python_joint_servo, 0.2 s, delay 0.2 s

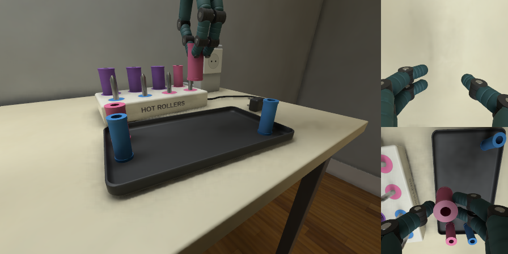R joints 102 80 -54 118 103 -101 -110, 440 -237 949, 0 -1 -100, -100 9 0, 23, tips 0 -21 145, 12 19 147, -12 20 146. L joints 92 82 -43 114 -79 104 57, 454 269 950, 0 -2 -100, 100 0 0, 46, tips 0 32 146, 12 -31 147, -12 -31 147. Torso joints 380. Base. Head -33 24. Camera 172 -50 938, 77 -50 -41, -55 -84 0
right.servo_j([1.782, 1.402, -0.937, 2.067, 1.802, -1.760, -1.928])
right.gripper.move(0.023)
right.move_thumb(0.000, -0.021, 0.145)
right.move_index(0.012, 0.019, 0.147)
right.move_middle(-0.012, 0.020, 0.146)
left.servo_j([1.611, 1.426, -0.746, 1.998, -1.371, 1.812, 0.997])
left.gripper.move(0.046)
left.move_thumb(0.000, 0.032, 0.146)
left.move_index(0.012, -0.031, 0.147)
left.move_middle(-0.012, -0.031, 0.147)
torso.move(0.380)
base.move(0.000, 0.000, 0.000)
head.move(-0.577, 0.418)

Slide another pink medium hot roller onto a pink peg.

right.servo_j([1.849, 1.366, -0.964, 1.814, 1.779, -1.835, -2.126])
right.gripper.move(0.009)
right.move_thumb(0.000, -0.013, 0.143)
right.move_index(0.012, 0.013, 0.145)
right.move_middle(-0.012, 0.014, 0.145)
left.servo_j([1.608, 1.425, -0.748, 1.998, -1.373, 1.810, 0.996])
torso.move(0.381)
